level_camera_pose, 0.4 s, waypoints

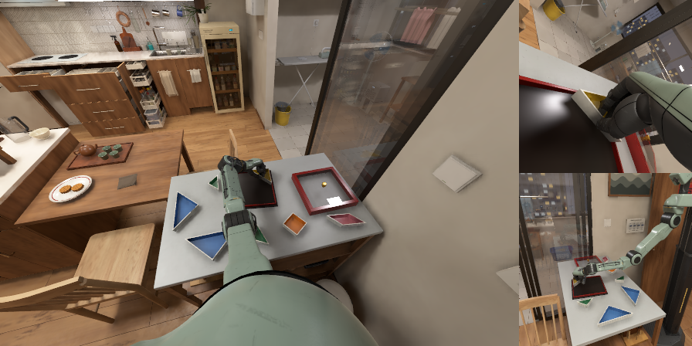R 4 748 694, 45 89 -5, 55 -24 80, 1, tips 20 46 149, 30 67 150, 7 66 150, -14 52 67. Base. Camera 789, 0 72 69, 100 0 0
R501687423545589495555476580001t500500500i500500500m500500500r500500500 B500500500

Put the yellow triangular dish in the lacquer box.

R501687423545589495555476580014t500493500i500507500m500507500r500498505
